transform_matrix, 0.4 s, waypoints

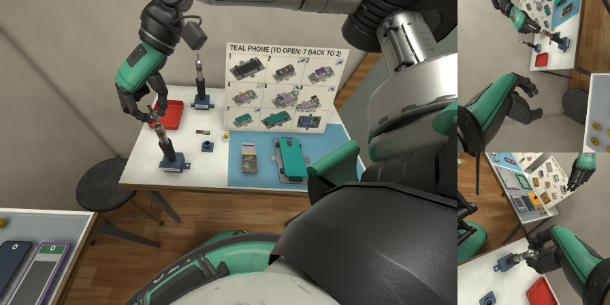R 430 -55 1038, -1 -2 -100, -2 100 -2, 16, tips 15 32 124, 23 62 125, 6 64 125, -10 42 56, -22 42 51. L 459 312 1114, 41 10 -91, -24 97 -1, 32, tips 15 -23 124, 24 -70 125, 6 -71 125, -10 -40 66, -21 -39 59. Base. Head -32 51. Camera 107 -39 1308, 45 -33 -83, -53 -85 5
right matrix: -1.000 -0.017 -0.007 0.430 -0.017 1.000 -0.015 -0.055 0.007 -0.015 -1.000 1.038; gripper: 0.016; thumb: 0.015 0.032 0.124; index: 0.023 0.062 0.125; middle: 0.006 0.064 0.125; ring: -0.010 0.042 0.056; little: -0.022 0.042 0.051
left matrix: -0.880 -0.239 0.410 0.459 -0.219 0.971 0.096 0.312 -0.421 -0.005 -0.907 1.114; gripper: 0.032; thumb: 0.015 -0.023 0.124; index: 0.024 -0.070 0.125; middle: 0.006 -0.071 0.125; ring: -0.010 -0.040 0.066; little: -0.021 -0.039 0.059
base: 0.000 0.000 0.000
head: -0.557 0.891

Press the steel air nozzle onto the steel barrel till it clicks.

right matrix: -1.000 -0.024 0.001 0.431 -0.024 1.000 -0.017 -0.056 -0.001 -0.017 -1.000 1.028; gripper: 0.001; thumb: 0.017 0.056 0.115; index: 0.021 0.051 0.121; middle: 0.006 0.052 0.120; ring: -0.011 0.042 0.056; little: -0.021 0.041 0.052
left matrix: -0.880 -0.239 0.411 0.458 -0.219 0.971 0.096 0.311 -0.422 -0.006 -0.907 1.115; gripper: 0.033; index: 0.024 -0.071 0.125; ring: -0.010 -0.041 0.065
